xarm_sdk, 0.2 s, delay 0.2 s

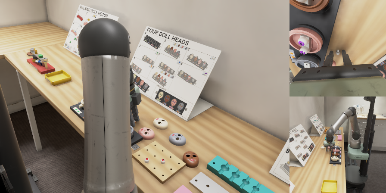R 382 332 15, 11 -25 -96, 92 40 0, 28. Base. Camera -97 -204 558, 60 61 -52, 73 -68 5
arm.set_servo_cartesian([382.1, 332.3, 15.1, 179.8, 16.0, 113.5])
arm.set_gripper_position(218)
base.move(0.0, 0.0, 0.0)

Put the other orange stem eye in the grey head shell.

arm.set_servo_cartesian([382.4, 333.1, 14.6, 180.1, 18.1, 146.2])
